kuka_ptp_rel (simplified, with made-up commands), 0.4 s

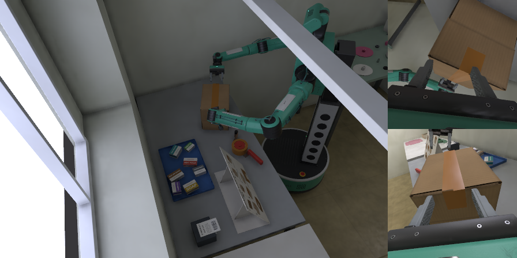R joints 59 17 -62 60 131 -68 -85, 676 46 214, -22 94 -24, 97 23 0, 70. L joints 87 73 -102 92 140 -65 -69, 558 377 226, 3 -76 -65, 93 26 -26, 70. Torso joints 692. Base. Camera 167 1687 1635, 27 -60 -75, -94 -32 -8

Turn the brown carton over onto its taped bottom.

R: PTP_REL {A1 -2.42, A2 -2.08, A3 0.05, A4 -5.89, A5 -0.16, A6 -1.74, A7 -5.71}
L: PTP_REL {A1 -20.27, A2 -4.86, A3 11.13, A4 -13.46, A5 20.87, A6 -0.82, A7 -31.58}
